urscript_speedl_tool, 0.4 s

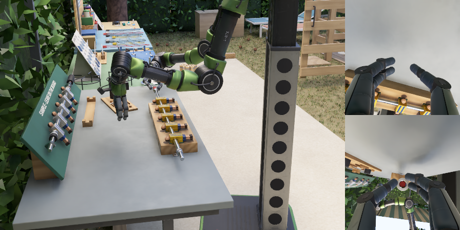R -116 642 2159, 11 53 -84, 93 25 28, 17, tips 0 -19 145, 12 14 145, -12 18 146. L -228 589 1608, 0 100 -1, -39 1 92, 31, tips 0 25 145, 12 -24 147, -12 -23 147. Base. Camera 1514, -1 35 94, 100 3 0

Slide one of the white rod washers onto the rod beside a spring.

speedl(in_tool([-0.008, -0.003, 0.012, 0.00, 0.00, 0.00]), a=5) # right
rq_move(249) # right
set_thumb([0.000, 0.000, 0.000]) # right
set_index([0.000, 0.000, 0.000]) # right
set_middle([0.000, 0.000, 0.000]) # right
speedl(in_tool([0.000, 0.000, 0.000, 0.00, 0.00, 0.00]), a=5) # left
rq_move(193) # left
set_thumb([0.000, 0.000, 0.000]) # left
set_index([0.000, 0.000, 0.000]) # left
set_middle([0.000, 0.000, 0.000]) # left
set_base([0.000, 0.000, 0.000])
